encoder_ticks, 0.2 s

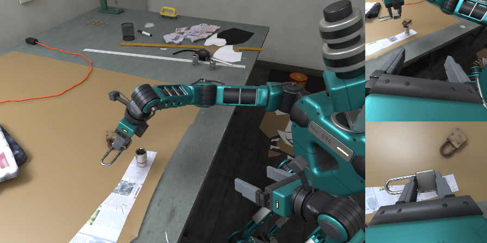R joints 90 27 -62 61 -133 105 66, 641 -297 131, 34 -34 -88, -70 -71 0, 44. L joints 50 26 -14 123 -88 85 -16, 387 46 199, 15 -91 -39, -99 -11 -12, 94. Torso joints 18. Camera 731 385 720, -32 -72 -61, -92 40 1
3074,2359,1342,2747,535,3239,2794,44,2617,2349,1885,3449,1052,3019,1866,94,18

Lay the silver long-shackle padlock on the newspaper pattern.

3051,2306,1328,2742,523,3225,2844,31,2616,2350,1885,3450,1052,3018,1866,94,19
